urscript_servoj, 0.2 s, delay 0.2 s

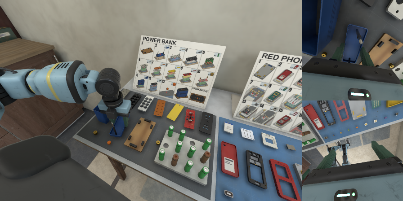R joints 138 69 -79 127 -68 108 -118, 371 -312 228, 0 0 -100, 0 -100 0, 110. L joints 112 67 -89 123 84 -86 73, 425 309 28, -1 0 -100, 30 -95 0, 48. Torso joints 354. Base. Head 28 43. Camera 205 39 458, 64 34 -68, 47 -88 0
servoj([2.4154, 1.2122, -1.3770, 2.2135, -1.1804, 1.8808, -2.0654]) # right
rq_move(0) # right
servoj([1.9622, 1.1639, -1.5543, 2.1385, 1.4639, -1.5091, 1.2802]) # left
rq_move(144) # left
set_torso([0.354])
set_base([0.000, 0.000, 0.0000])
set_head([0.4900, 0.7517])

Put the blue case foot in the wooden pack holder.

servoj([2.4129, 1.2134, -1.3785, 2.2142, -1.1827, 1.8788, -2.0667]) # right
servoj([1.9999, 1.0250, -1.5599, 2.1286, 1.4850, -1.5371, 1.2778]) # left
rq_move(163) # left
set_torso([0.355])
